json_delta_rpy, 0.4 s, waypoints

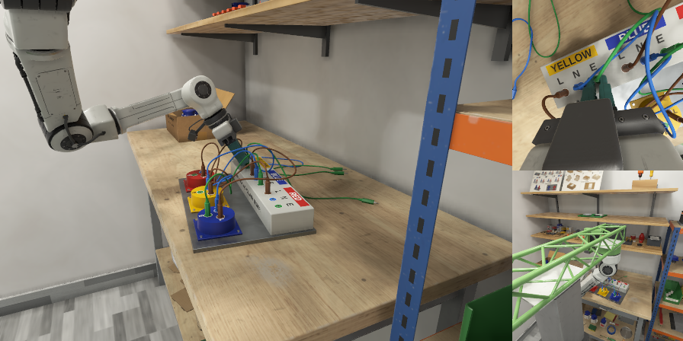R 712 267 89, 50 -11 -86, -22 -98 0, 11. Base. Camera 489 -650 387, 26 91 -33, 96 -28 -1

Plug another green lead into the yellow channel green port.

{"arm": {"position": {"x": 1.0, "y": -0.2, "z": -7.7}, "rotation": {"roll": 0.2, "pitch": 1.6, "yaw": 0.0}, "grip": 0.00}}
